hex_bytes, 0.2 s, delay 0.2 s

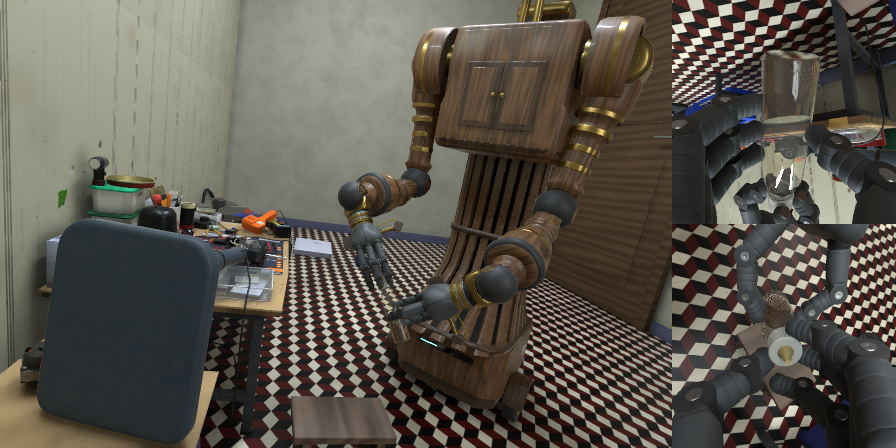R 150 302 864, 38 76 -53, -26 -46 -85, 14, tips 0 -15 144, 23 10 146, 0 16 146, -23 -6 141. L 196 359 824, -68 59 43, -61 -13 -78, 31, tips 0 26 144, 23 -23 146, 0 -23 146, -23 -22 146. Camera 731, 3 20 98, 99 -15 0

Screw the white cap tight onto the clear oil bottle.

80C7DA7FA8457C8CBEFF0800800800800800800800800800800800800800800800800800800DF3800800800800800800800800800800800800
